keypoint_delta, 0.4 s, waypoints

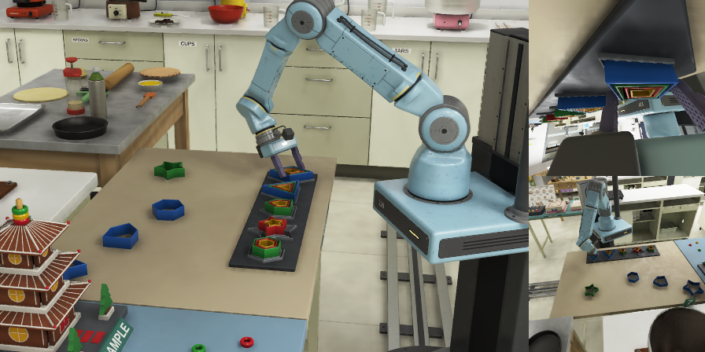R 53 688 1825, 39 85 -35, 66 0 75, 68. Base. Camera 1527, 0 36 93, 100 0 0

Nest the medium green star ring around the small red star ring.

R485473500505503504498503510 B500500500
